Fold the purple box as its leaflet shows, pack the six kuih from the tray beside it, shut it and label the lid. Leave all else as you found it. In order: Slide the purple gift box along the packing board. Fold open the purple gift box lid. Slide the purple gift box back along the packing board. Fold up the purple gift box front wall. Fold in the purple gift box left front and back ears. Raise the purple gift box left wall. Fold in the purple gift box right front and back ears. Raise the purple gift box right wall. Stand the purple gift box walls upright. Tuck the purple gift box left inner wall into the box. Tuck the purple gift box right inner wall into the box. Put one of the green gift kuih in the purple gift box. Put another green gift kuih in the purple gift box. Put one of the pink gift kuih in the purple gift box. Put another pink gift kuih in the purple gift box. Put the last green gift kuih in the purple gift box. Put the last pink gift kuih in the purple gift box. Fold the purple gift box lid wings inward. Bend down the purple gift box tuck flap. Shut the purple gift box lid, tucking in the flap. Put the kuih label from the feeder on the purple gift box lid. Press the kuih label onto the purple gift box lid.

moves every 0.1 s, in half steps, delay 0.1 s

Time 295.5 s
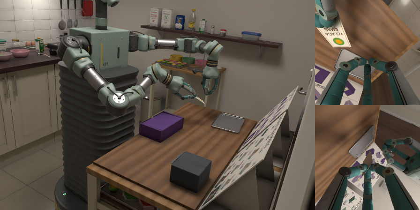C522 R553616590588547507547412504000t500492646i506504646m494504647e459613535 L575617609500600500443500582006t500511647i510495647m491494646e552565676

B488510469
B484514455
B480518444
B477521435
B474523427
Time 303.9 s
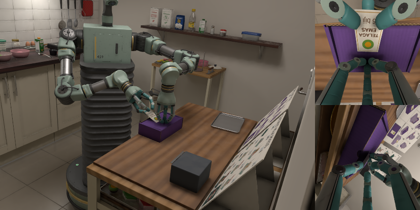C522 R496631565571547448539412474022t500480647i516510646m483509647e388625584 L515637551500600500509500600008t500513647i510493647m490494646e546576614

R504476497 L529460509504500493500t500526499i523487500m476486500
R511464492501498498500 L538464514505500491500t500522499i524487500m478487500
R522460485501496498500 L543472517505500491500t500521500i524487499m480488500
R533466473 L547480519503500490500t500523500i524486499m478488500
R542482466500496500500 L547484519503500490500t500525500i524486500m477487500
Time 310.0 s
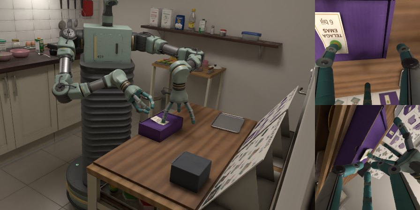C522 R495627562573547451539412475022t500481646i516510646m483509647e385621581 L533636559510599504510495599142t500583647i571459647m429459647e553574622

R467444411e460432453 L492478507
R479456402 L483476514i498500501
R493468396 L478488520i501502500
R502476396 L478500520i502502500
R506482405 L483510514i502502500
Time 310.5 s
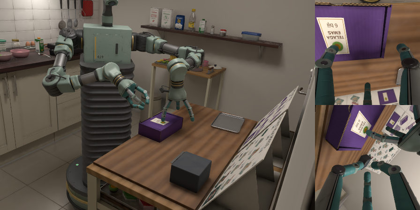C522 R489616541573547451539412474022t500481646i516510646m483509647e378606571 L531633561513599506509493599142t500583647i569458647m429459647e553571622

R505488421 L490516506
R502492451 L495516502
L496514500
hold
L498508504
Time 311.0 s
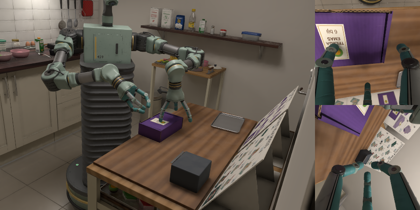C522 R490614528573547451539412475022t500481646i516510646m483509647e379601569 L529635562512599505509494599142t500583647i571460647m429459647e553572622

L496496503
L496486503
L490480506
L485478510
L480488516
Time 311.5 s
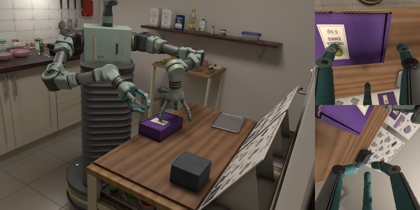C522 R490614528573547451539412474022t500481646i516510646m483509647e379601569 L529634562512599506509493599142t500583647i571459647m429459647e553571622

L481498514e496510495
L485512510
R497498501 L493518505
L496518503
L496512503
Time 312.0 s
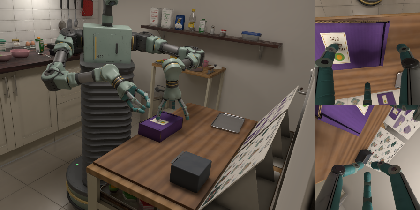C522 R490614528573547451539412475022t500481646i516510646m483509647e379601569 L526635564513599506509493599142t500583647i571459647m429459647e553572622

L498510504
L496506503
L497496501
L496484503
L490478506
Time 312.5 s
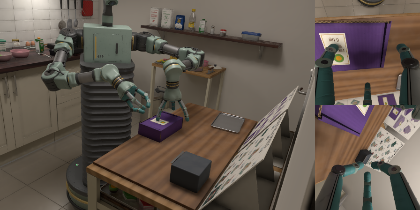C522 R490614528573547451539412475022t500481646i516510646m483509647e379601569 L526636564511599505509494599142t500583647i571458647m429459647e553573623

L484478512
L480488516
L480500516
L484512512
L490518506
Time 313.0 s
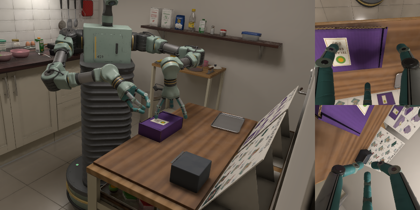C522 R490614528573547450539412475022t500481646i516510646m483509647e379601569 L523633566513599506509493599142t500583647i571459647m429459647e553571623

L496518503
L497512501
L499510502
L497506501
L497492501
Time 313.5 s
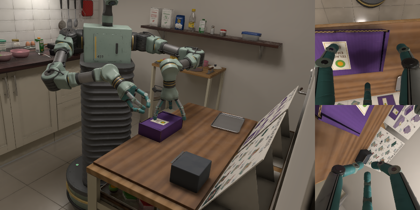C522 R490614528573547451539412475022t500481646i516510646m483509647e379601569 L523636567511599505509494599142t500583647i571459647m429459647e553573623

L497474501
L497458501
L496450503
L497462505
hold
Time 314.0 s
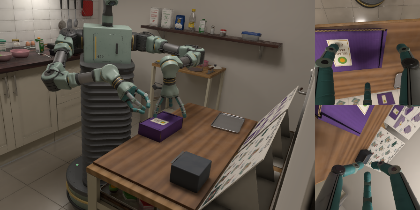C522 R490614528573547451539412474022t500481646i516510646m483509647e379601569 L522631566512599506509493599142t500583647i571459647m429459647e553569623

hold
hold
hold
L497512501
L498524499
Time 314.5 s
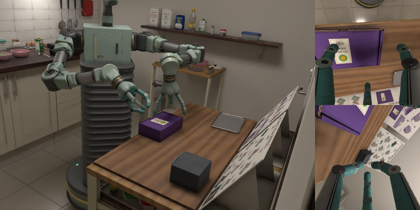C522 R490614528573547451539412475022t500481646i516510646m483509647e379601569 L523629567513599506509493599142t500583647i571459647m429459647e553568623

L500532500500498500500
L500526500
L499518502
L497510501
L497504501
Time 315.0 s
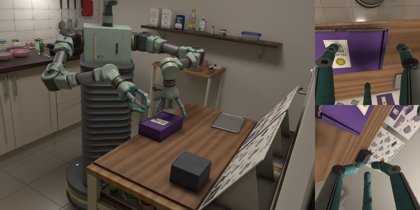C522 R490614528573547451539412475022t500481646i516510646m483509647e379601569 L523635566513599506508493599142t500583647i571459647m429459647e553571622

L497500501
L500498500
L503496499
L505498498
hold
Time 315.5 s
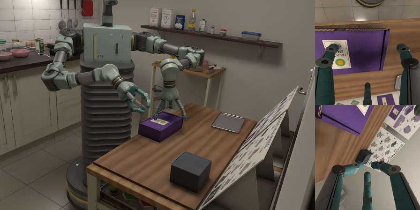C522 R490614528573547451539412475022t500481646i516510646m483509647e379601569 L523635566512599506508493599142t500583647i571459647m429459647e553572623

L503496499
L500492500
L497480501i499500500
L496470503
L496462503
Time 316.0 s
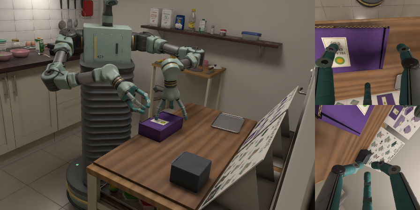C522 R490614528573547451539412475022t500481646i516510646m483509647e379601569 L524634566512599506508493599142t500583647i571459647m429459647e553570622

L499462502
L499474502
L497484501
hold
hold
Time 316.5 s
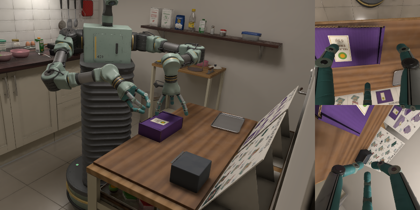C522 R490614528573547451539412475022t500481646i516510646m483509647e379601569 L524629566513599506508493599142t500583647i571459647m429459647e553567623

hold
R488486500t500495500i505502500m496503500 L512452507
R479476497t500487500i512507500m489507500 L531412515
R469466494t500480500i518510500m482511500 L570396527
R465466497t500476500i522513500m478513500 L599418541e537470561
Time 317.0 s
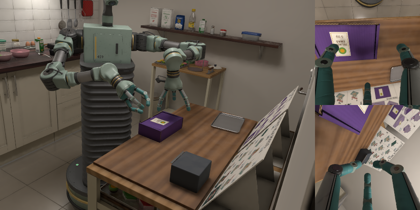C522 R487611527573547451539412474045t500468646i526515647m474515647e377600568 L529618567513599506508493599142t500583647i571459647m429459647e556560626

R466466495t500474500i524514500m476514500 L622440549e542488573
R469466494t500480500i519511500m481511500 L628446550e536494568
R473468494 L628446550
R475474495 L621448546
R482482499 L582462534
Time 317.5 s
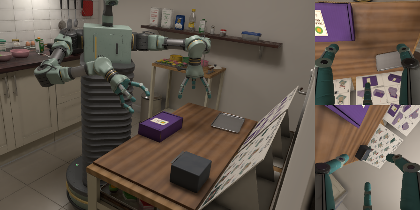C522 R481605526573547451539412475102t500441647i551529647m449530647e371595566 L557606577512599506508493599142t500583647i571459647m429459647e564558642

L540478518
hold
hold
hold
hold
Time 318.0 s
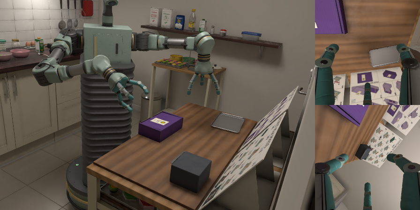C522 R480604525573547451539412475103t500441647i551530647m448530647e370595566 L562604579512599506508493599142t500583647i571459647m429459647e565557645

hold
hold
hold
hold
hold
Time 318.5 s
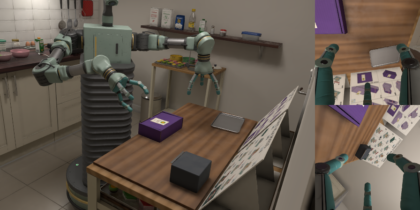C522 R480604526573547451539412475103t500441647i551530647m448530647e370595566 L562604579513599506508493599142t500583647i571459647m429459647e565557645

hold
hold
hold
hold
